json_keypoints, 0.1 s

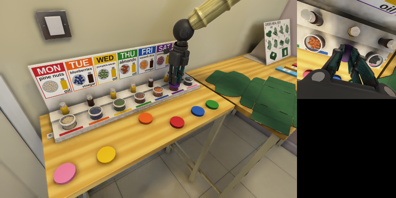R 728 -293 938, 0 0 -100, -26 -97 0, 21. Base. Camera 389 300 1328, 51 -60 -62, -73 -68 5
{"arm": {"points": [728.0, -292.7, 1057.9, 733.2, -272.8, 937.9, 722.6, -312.9, 937.9]}, "base": [0.0, 0.0, 0.000]}

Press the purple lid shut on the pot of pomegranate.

{"arm": {"points": [728.0, -292.3, 1057.8, 733.1, -272.5, 937.8, 722.6, -312.6, 937.9]}, "base": [0.2, 0.0, 0.000]}
